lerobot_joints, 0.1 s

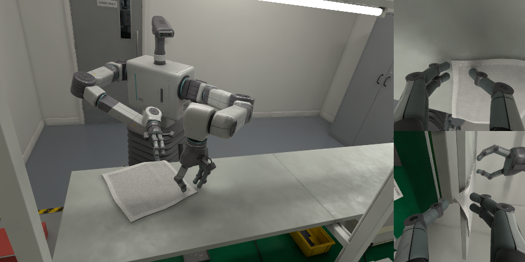R joints 96 -6 -110 97 5 -56 104, 482 341 1145, 69 67 -27, 19 20 96, 39, tips 0 -29 146, 12 27 147, -12 27 147. L joints 112 61 -97 58 -88 103 -29, 582 537 1180, 0 0 -100, 91 -42 0, 35, tips 0 27 146, 12 -25 147, -12 -26 147. Torso joints 310. Camera 1127 786 1700, -80 -37 -48, -47 88 11
{"right_j1.pos": 95.8, "right_j2.pos": -6.3, "right_j3.pos": -109.8, "right_j4.pos": 97.3, "right_j5.pos": 5.0, "right_j6.pos": -55.9, "right_j7.pos": 103.6, "right_grip.pos": 31, "right_thumb_x.pos": 0.0, "right_thumb_y.pos": -28.6, "right_thumb_z.pos": 145.6, "right_index_x.pos": 11.5, "right_index_y.pos": 27.3, "right_index_z.pos": 146.6, "right_middle_x.pos": -11.5, "right_middle_y.pos": 27.3, "right_middle_z.pos": 146.6, "left_j1.pos": 112.2, "left_j2.pos": 61.4, "left_j3.pos": -96.5, "left_j4.pos": 57.8, "left_j5.pos": -87.9, "left_j6.pos": 102.6, "left_j7.pos": -29.0, "left_grip.pos": 28, "left_thumb_x.pos": 0.0, "left_thumb_y.pos": 26.6, "left_thumb_z.pos": 145.6, "left_index_x.pos": 11.5, "left_index_y.pos": -25.2, "left_index_z.pos": 146.7, "left_middle_x.pos": -11.5, "left_middle_y.pos": -25.6, "left_middle_z.pos": 146.6, "t1.pos": 310.2}

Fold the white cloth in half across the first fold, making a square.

{"right_j1.pos": 95.7, "right_j2.pos": -7.5, "right_j3.pos": -109.7, "right_j4.pos": 94.2, "right_j5.pos": 5.5, "right_j6.pos": -53.9, "right_j7.pos": 103.5, "right_grip.pos": 21, "right_thumb_x.pos": 0.0, "right_thumb_y.pos": -19.6, "right_thumb_z.pos": 143.6, "right_index_x.pos": 11.5, "right_index_y.pos": 20.3, "right_index_z.pos": 145.6, "right_middle_x.pos": -11.5, "right_middle_y.pos": 20.3, "right_middle_z.pos": 145.6, "left_j1.pos": 111.7, "left_j2.pos": 61.8, "left_j3.pos": -96.6, "left_j4.pos": 58.5, "left_j5.pos": -87.9, "left_j6.pos": 102.1, "left_j7.pos": -28.6, "left_grip.pos": 28, "left_thumb_x.pos": 0.0, "left_thumb_y.pos": 26.6, "left_thumb_z.pos": 145.7, "left_index_x.pos": 11.5, "left_index_y.pos": -25.6, "left_index_z.pos": 146.8, "left_middle_x.pos": -11.5, "left_middle_y.pos": -25.9, "left_middle_z.pos": 147.0, "t1.pos": 309.5}
